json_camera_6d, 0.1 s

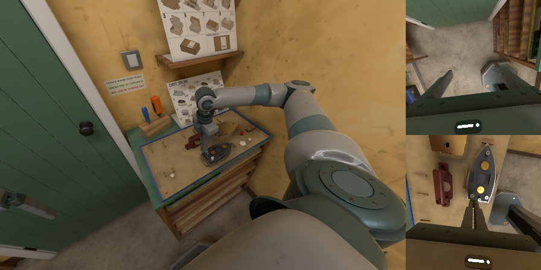R 7 57 666, -1 71 70, 55 59 -59, 5. L -534 277 397, 0 71 70, 83 -39 40, 128. Base. Head -34 44. Camera 619, 0 -71 -70
{"right": {"position": [0.007, 0.057, 0.666], "rotation": [0.835, -0.381, 0.398, 0.551, 0.586, -0.594], "gripper": 0.005}, "left": {"position": [-0.534, 0.277, 0.397], "rotation": [-0.563, -0.579, 0.591, 0.827, -0.394, 0.401], "gripper": 0.128}, "base": [0.000, 0.000, 0.000], "head": [-0.597, 0.774]}

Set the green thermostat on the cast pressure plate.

{"right": {"position": [0.070, 0.044, 0.684], "rotation": [0.835, -0.384, 0.395, 0.551, 0.584, -0.596], "gripper": 0.006}, "left": {"position": [-0.533, 0.277, 0.397], "rotation": [-0.563, -0.579, 0.590, 0.827, -0.394, 0.402], "gripper": 0.128}, "base": [0.000, 0.000, 0.000], "head": [-0.596, 0.774]}
